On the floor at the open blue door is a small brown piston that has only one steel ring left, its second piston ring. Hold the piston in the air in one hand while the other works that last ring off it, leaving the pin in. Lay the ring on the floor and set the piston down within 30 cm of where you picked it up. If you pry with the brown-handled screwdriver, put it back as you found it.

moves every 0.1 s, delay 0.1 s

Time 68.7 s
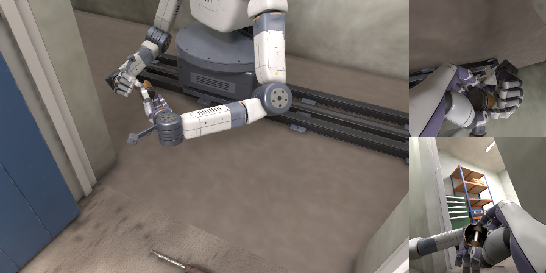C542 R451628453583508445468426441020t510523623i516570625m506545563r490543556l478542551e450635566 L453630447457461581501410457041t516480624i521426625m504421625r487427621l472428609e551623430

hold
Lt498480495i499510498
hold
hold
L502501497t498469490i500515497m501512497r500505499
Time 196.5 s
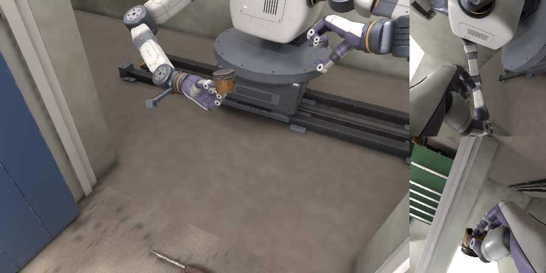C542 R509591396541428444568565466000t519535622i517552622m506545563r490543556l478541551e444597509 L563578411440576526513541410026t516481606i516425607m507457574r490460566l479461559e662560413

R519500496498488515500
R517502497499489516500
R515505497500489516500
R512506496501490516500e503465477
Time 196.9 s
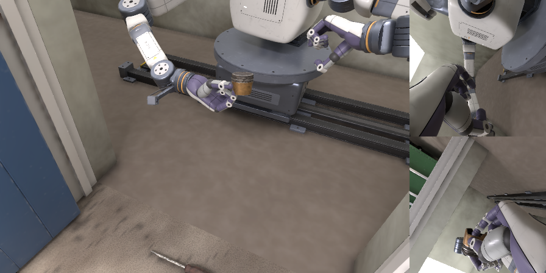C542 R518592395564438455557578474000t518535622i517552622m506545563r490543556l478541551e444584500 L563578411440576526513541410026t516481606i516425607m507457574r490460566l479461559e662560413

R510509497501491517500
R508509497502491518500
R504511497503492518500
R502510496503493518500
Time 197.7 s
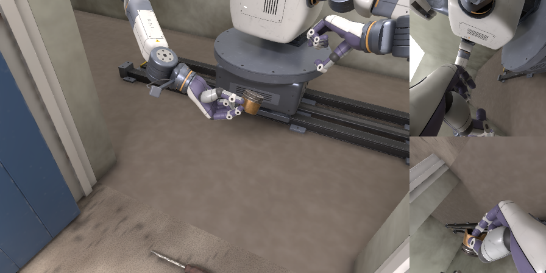C542 R522602393594481470516598489000t518535622i517552622m506545563r490543556l478541551e449558485 L563578411440576526513541410026t516481606i516425607m507457574r490460566l479461559e662560413

R488509496504497518500
R486507495504498517500
R487506496504499514500e510483493
R489505497503500512500e506491495
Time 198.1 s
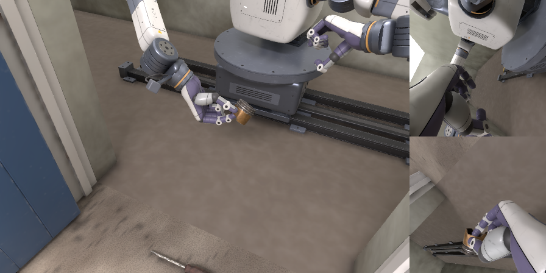C542 R516607391596507474492600495000t518535622i517552622m506545563r490543556l478541551e454548481 L563578411440576526513541410026t516481606i516425607m507457574r490460566l479461559e662560413

R492505498502500509500e504495497
R494503498502499507500e504497497
Re502499499
R499500500
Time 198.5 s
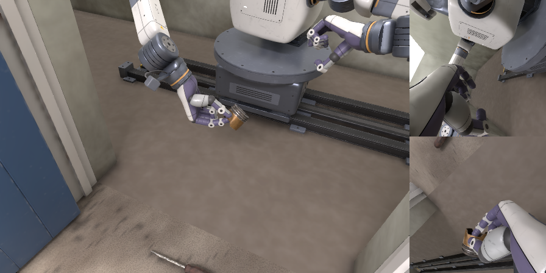C542 R513609390595519475480598498000t518535622i517552622m506545563r490543556l478541551e457545479 L563578411440576526513541410026t516481606i516425607m507457574r490460566l479461559e662560413

R500500500
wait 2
Lt500501501i499499502
Lt501505508i498493510
Lt502514515i498482516
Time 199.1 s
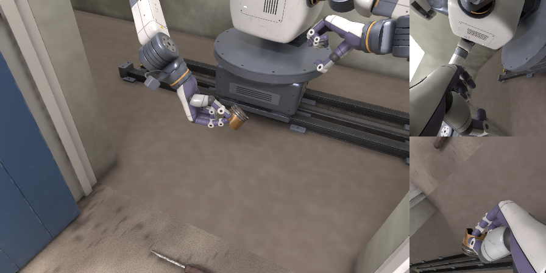C542 R513609390595519475480598498000t518535622i517552622m506545563r490543556l478541551e457545479 L563578411440576526513541410027t516482607i516424609m507457574r490460566l479461559e662559413

Lt499524515i500477513
Lt499524508i501483506
Lt500516501i501491500
Lt499507499i501495499
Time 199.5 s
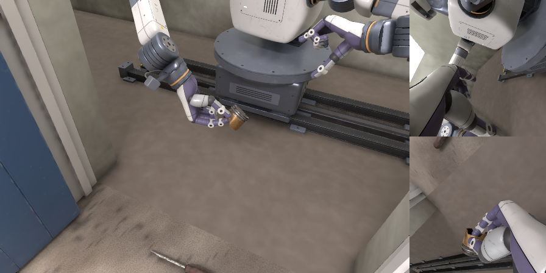C542 R513609390595519475480598498000t518535622i517552622m506545563r490543556l478541551e457545479 L563578411440576526513541410066t516508624i515398625m507457574r490460566l479461559e662559413

Li500497499
hold
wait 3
L499502499499499499500
L498505496499497497500
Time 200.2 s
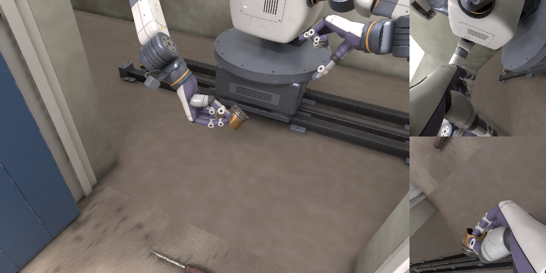C542 R513609390595519475480598498000t518535622i517552622m506545563r490543556l478541551e457545479 L563578411440576526513541410072t515512623i515395624m507457574r490460566l479461559e662559413

L496508493498494495500
L495511490496491494500
L494513488495489493500
L493516484495487491500
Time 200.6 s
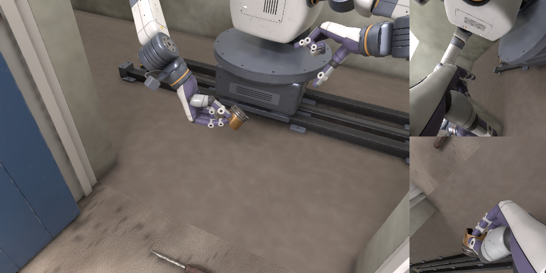C542 R513609390595519475480598498000t518535622i517552622m506545563r490543556l478541551e457545479 L561582407444581517524536410072t515512623i515395624m507457574r490460566l479461559e662560413

L492518480494484491500
L491518476492482491500
L491517473491480492500
L490515469490478493500
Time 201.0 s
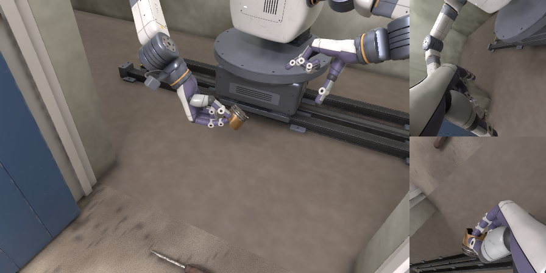C542 R513609390595519475480598498000t518535622i517552622m506545563r490543556l478541551e457545479 L558589398453588498549524416072t515512623i515395624m507457574r490460566l479461559e662560412

L491513465489476495500
L490509463489475498500
L490505461488474500500
L489499460487475504500
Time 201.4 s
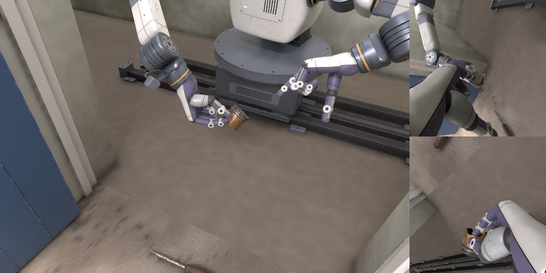C542 R513609390595519475480598498000t518535622i517552622m506545563r490543556l478541551e457545479 L555595382464589470576509435072t515512623i515395624m507457574r490460566l479461559e661560412

L489492460486476508500
L488486463486478511500
L486479467486481514500
L485472473486486518500
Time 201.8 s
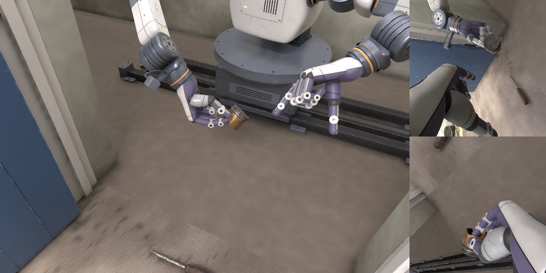C542 R513609390595519475480598498000t518535622i517552622m506545563r490543556l478541551e457545479 L550590365469577444592509462072t515512623i515395624m507457574r490460566l479461559e661560412

L484467481486490520500
L483464490486495522500e502495501
L482464497488499522500e501496500
L486469502492502520500
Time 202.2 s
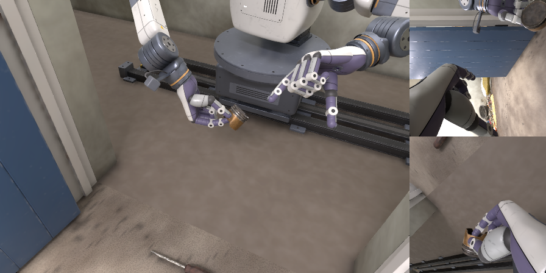C542 R513609390595519475480598498000t518535622i517552622m506545563r490543556l478541551e457545479 L543576357458554427591529470072t515512623i515395624m507457574r490460566l479461559e661560412

L490476505496504517500
L492481510499507515500
L491486516500510513500
L491491521501512510500
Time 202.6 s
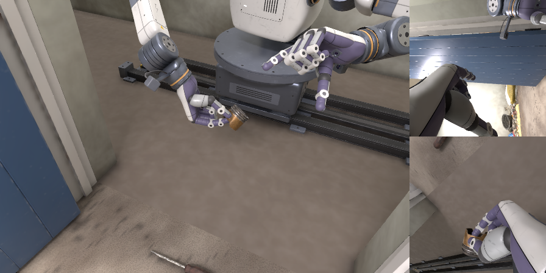C542 R513609390595519475480598498000t518535622i517552622m506545563r490543556l478541551e457545479 L538565361442538428579548461072t515512623i515395624m507457574r490460566l479461559e662559413

L493497525502515506500
L495501528503517503500
L496509531505518499500
L498515531505517495500
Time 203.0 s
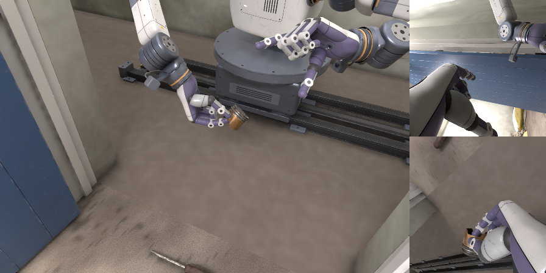C542 R513609390595519475480598498000t518535622i517552622m506545563r490543556l478541551e457545479 L534564372425534443565555448072t515512623i515395624m507457574r490460566l479461559e663558413

L501518528505515493500
L504521526505514491500
L506523523506513490500
L508523520506511489500
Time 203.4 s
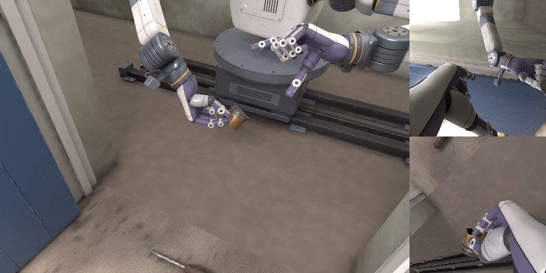C542 R513609390595519475480598498000t518535622i517552622m506545563r490543556l478541551e457545479 L535572384420546462559553439072t515512623i515395624m507457574r490460566l479461559e663557414

L509523517505509488500e501502501
L510522514504507488500e501502500
L510520511504506489500e501501500
L509517509504504490500e501499500
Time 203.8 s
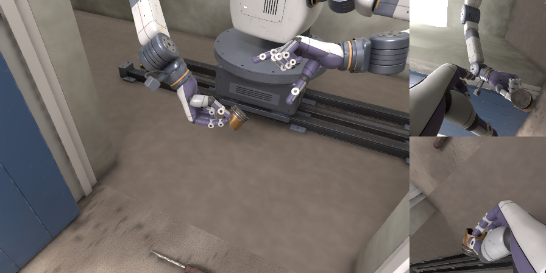C542 R513609390595519475480598498000t518535622i517552622m506545563r490543556l478541551e457545479 L539582391425561475560548435072t515512623i515395624m507457574r490460566l479461559e663557414

L508515507503503491500e500500499
L506512505502502493500e500501499
L505508503501501495500e500500499
L503505502501501496500e500500499
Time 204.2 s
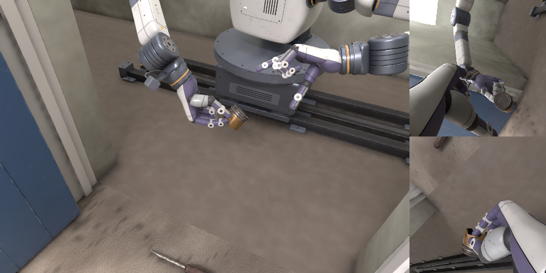C542 R513609390595519475480598498000t518535622i517552622m506545563r490543556l478541551e457545479 L542589394431570481562543435072t515512623i515395624m507457574r490460566l479461559e664557415

L502502501e500500499
Le500500499
hold
L500500500
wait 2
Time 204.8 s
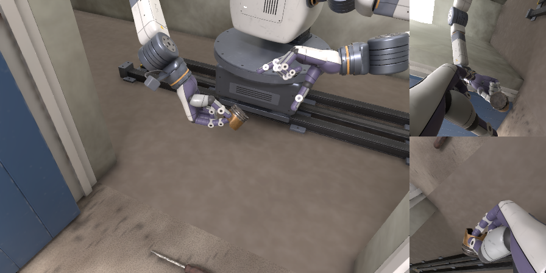C542 R513609390595519475480598498000t518535622i517552622m506545563r490543556l478541551e457545479 L543590394433572482563542434072t515512623i515395624m507457574r490460566l479461559e664557415

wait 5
L495504500t500497501i500506501
L489508499t500488502i500511502
L482513499t500489501
L479516499t500489500i500507500
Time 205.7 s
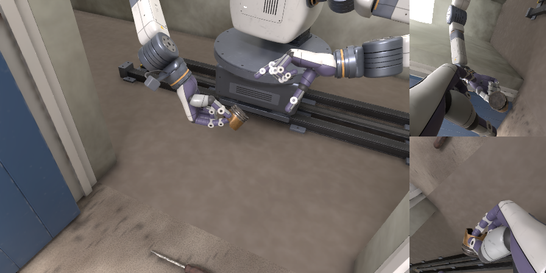C542 R513609390595519475480598498000t518535622i517552622m506545563r490543556l478541551e457545479 L540592394433572482563542434060t515505625i515403625m507457574r490460566l479461559e662560413

L477519499t500498500i500505500
L477518498t500499500i500501500
L479515499499499501500t500492501i500508501m500500499r500500499l500500499
L483512499t500497500i500501500m500500501r500500501l500500501
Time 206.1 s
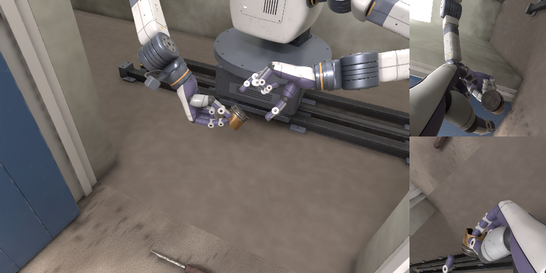C542 R513609390595519475480598498000t518535622i517552622m506545563r490543556l478541551e457545479 L530599393433572482563542434052t515499625i515408625m507457574r490460566l479461559e655570407

L488510499t500494500i500507500m500500499r500500499l500500499
L491507499t500503499i500498499m500500501r500500501l500500501
L495503500i500497500
hold
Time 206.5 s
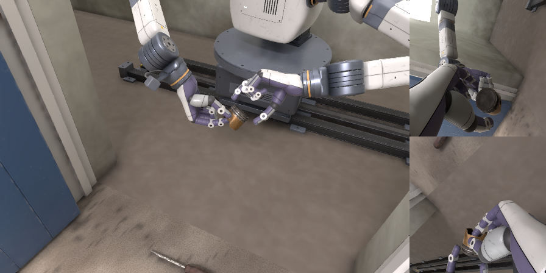C542 R513609390595519475480598498000t518535622i517552622m506545563r490543556l478541551e457545479 L525603393432571481563542435046t516495625i515413625m507457574r490460566l479461560e650576405

Li500498500
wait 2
L500502503497498500500t499495500i500505500
L499504506495495500500
L495507505495495501500t500495500r500500499l500500499
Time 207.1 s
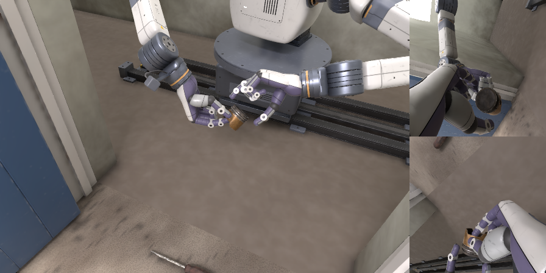C542 R513609390595519475480598498000t518535622i517552622m506545563r490543556l478541551e457545479 L525603393432571480563542435049t515497624i515410625m507457575r490460567l479461560e650576405

L491509500496497501500t501484499i501515499m500500497r500500497l500500498
L490511498t500494500i500506500m500500499r500500499l500500499
L492509497t500503500i500497500m500500501r500500501l501500500
Lt499508500i499491500
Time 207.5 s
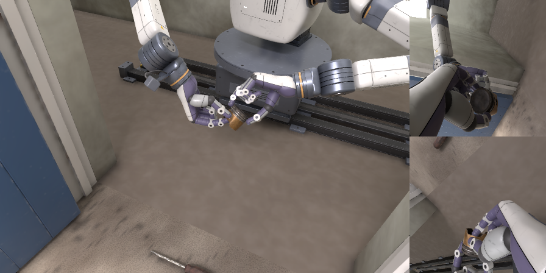C542 R513609390595519475480598498000t518535622i517552622m506545563r490543556l478541551e457545479 L523606394433569472566538436031t515485624i516422625m507457573r490460565l478461559e649577404

L498502499t500506500i500494500
Lt500502500i500498500
hold
Lt500499500i500501500
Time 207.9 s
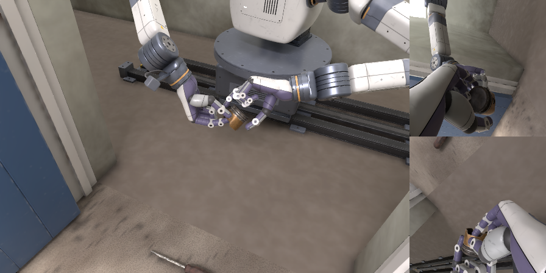C542 R513609390595519475480598498000t518535622i517552622m506545563r490543556l478541551e457545479 L521608393433569472566538436042t515492624i515414625m507457575r490460566l479461559e648578404

hold
L499500500
L497501499500499500500
L497502499
L497503499
L498503499
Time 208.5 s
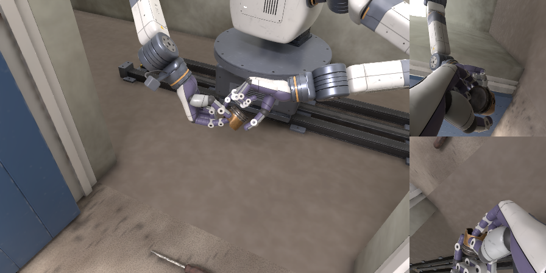C542 R513609390595519475480598498000t518535622i517552622m506545563r490543556l478541551e457545479 L520608393434569472567538436041t515492624i515415625m507457575r490460566l479461559e647578403

L497503498
L497503498
L497503499
L500500500
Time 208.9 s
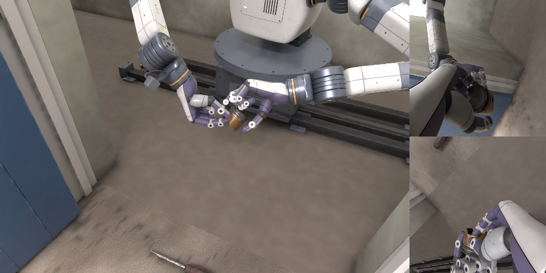C542 R513609390595519475480598498000t518536622i517552622m506545563r490543556l478541551e457545479 L519610392433569472567538436041t515492624i515415625m507457575r490460566l479461559e646579403

Rt502531484i506473483 L501499500m499500500
hold
hold
hold
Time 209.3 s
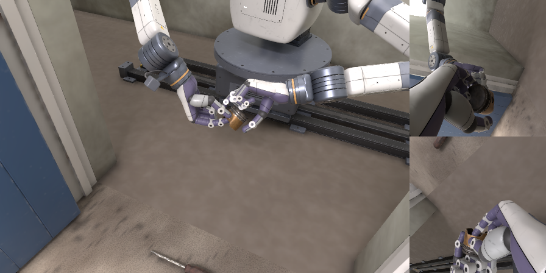C542 R513609390595519475480598498000t517536622i517552622m506545563r490543556l478541551e457545479 L519609392434569472567538436041t515492624i515415625m506457574r490460566l479461559e646579403

hold
Lt500495500i500505500
Lm501500500
Lt500495500i500505500
Lt500496500i500505500
Lt500496500i500505500
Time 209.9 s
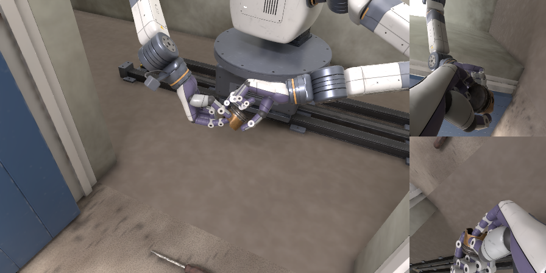C542 R513609390595519475480598498000t518536622i517552622m506545563r490543556l478541551e457545479 L519609392434569472567538436034t515487624i515419625m506457574r490460566l479461559e646579403

Li500505500
Lt500501500i500501500
Lt502484498i502516497m500500498r500500498l500500499
Lt503467492i504532491m500500497r500500497l500500498
Lt504456485i506542483m500500497r500500497l500500497
Lm500500497r500500497
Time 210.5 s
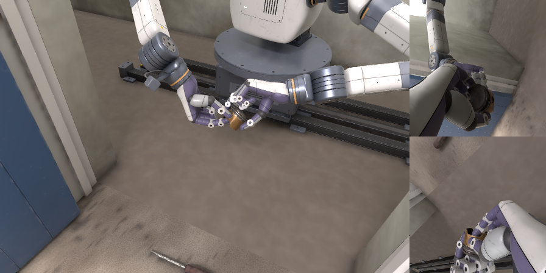C542 R513609390595519475480598498000t517536622i517552622m506545563r490543556l478541551e457545479 L519609392434569471567538436028t515483624i515425625m507457573r490460564l479461558e646579403

Lt504455483i506543482m500500497r500500497l501499498
Lm500500497r500500497l501499498
L500501500t505456483i507544481m500500497r500500497l501499498
Lt504460486i505541484m500500497l500500498
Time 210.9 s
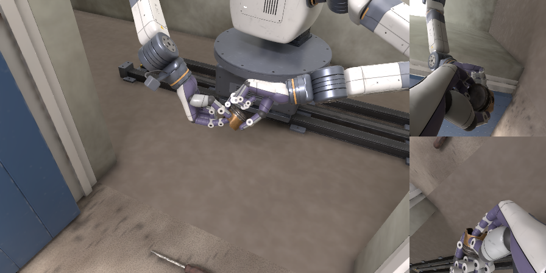C542 R513609390595519475480598498000t517536622i517552622m506545563r490543556l478541551e457545479 L519609392434569471567538436026t515482624i516425625m507456569r490460561l479460555e646579403

Lt505458485i506543483m500500497r500499497l500500498
Lm500500497l500500498
Lt505456483i505544481l500499498
Li506544481m500499498r499499499
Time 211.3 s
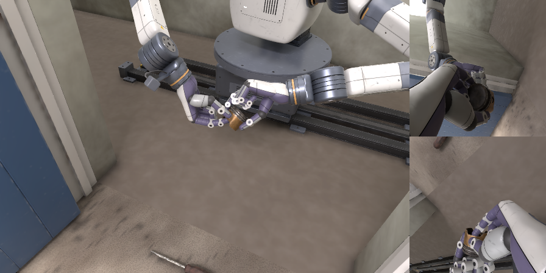C542 R513609390595519475480598498000t517536622i517552622m506545563r490543556l478541551e457545479 L519610392434569471567538436026t514482624i515425625m507456565r491459558l479460552e646579403

L499501500
hold
Lr500499499l500499500
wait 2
Lt506457483m499503504r500499499
hold
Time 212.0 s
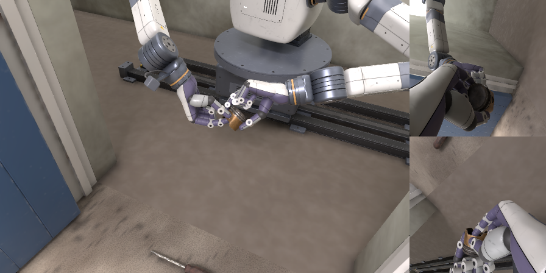C542 R513609390595519475480598498000t517536622i517552622m506545563r490543556l478541551e457545479 L519610392434569471567538436027t514482624i516425625m507456563r490458556l478458551e646579403

Lm499503504
Lm500503504
Lm500503504
Lm500503504
hold
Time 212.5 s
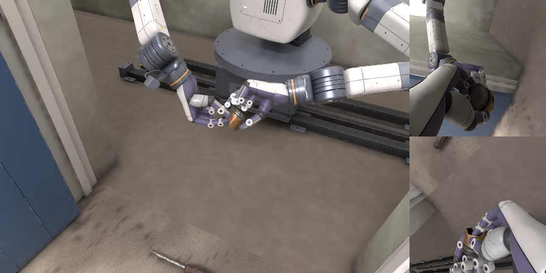C542 R513609390595519475480598498000t517536622i517552622m506545563r490543556l478541551e457545479 L519610392434569471567538436024t515481624i516424625m506461570r490457556l478458551e646579403

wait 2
R500500499t502527486i505477485m500500501r500500501l500500501 Lm500503504
R499499499t501512495i502492495m500498503r500500503l500500503
R498499498t499493501i499512502m500499506r500499506l501498507 Lm500503504
R497499498t498486503i498518503m500499506r500498506l500498504 Lm500502505
R497500499t498483503i497520503l500499502
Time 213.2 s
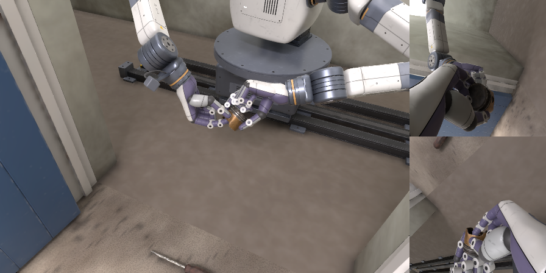C542 R513609390595519475480598498000t517537621i517555622m506544566r490543559l478541554e457545479 L519610392434569472567538436021t515481624i516424625m506466576r490457556l478458551e646580403

R497500499t499491502i499510502m500500502r500500502l500500502
R497500499i500502500m500500502r500500502
R497500499m500500504r500500502
R492499497i500499500m500500504l501500501
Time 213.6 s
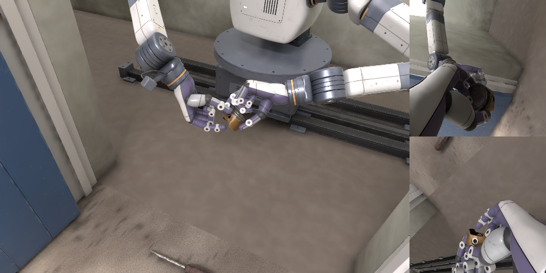C542 R512609389595519475480598498021t515522624i515573626m506544570r490542564l478539558e457546479 L519610392434569472567538436020t516481624i516424625m506468578r490457556l478458551e646580403

R487497494r500499501l501500501
R484496492r500499501
R485496492r500499501
R485496492
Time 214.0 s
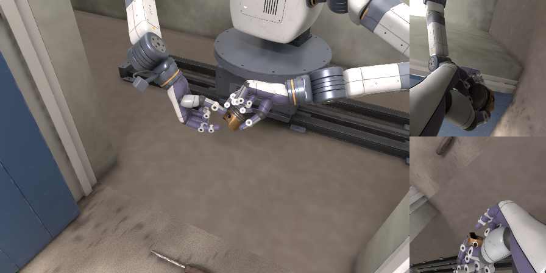C542 R507608387595519475480598498021t515522625i515572626m507544574r490541565l479539559e457547479 L519610392434569472567538436020t516481624i516424625m506468578r490457556l478458551e646580403

R486496492
R490497495
hold
hold
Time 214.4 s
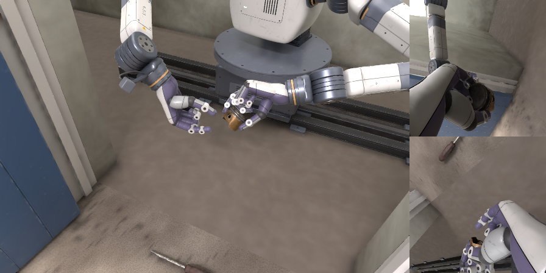C542 R502606384595519475480598498021t515522625i515572626m507544574r490540566l479539559e458549477 L519610392434569472567538436020t516481624i516424625m506468578r490457556l478458551e646580403

hold
Rt504502500i500503500m500500501
Rt528514498i500519499m499502517r500499505l500500501
Rt547535486i501547490m497527544r498509535l500499514
Rt546553469i508559478m497579543r493551554l492520540
